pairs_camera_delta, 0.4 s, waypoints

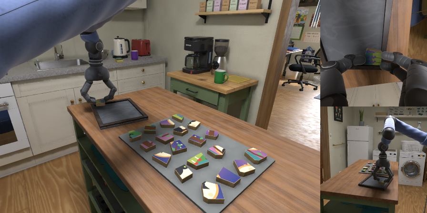R -297 -26 956, -3 92 39, -91 14 -40, 36, tips 0 -31 159, 15 27 160, -15 28 160. Base. Camera 403, 0 -92 -39

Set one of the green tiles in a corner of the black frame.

position x=-5 y=-4 z=+11 grip=-15 thumb thumb_x=+0 thumb_y=+4 thumb_z=-1 index index_x=+0 index_y=-2 index_z=-1 middle middle_x=+0 middle_y=-2 middle_z=-1 | base forward=+0 left=+0 turn_left=+0.0
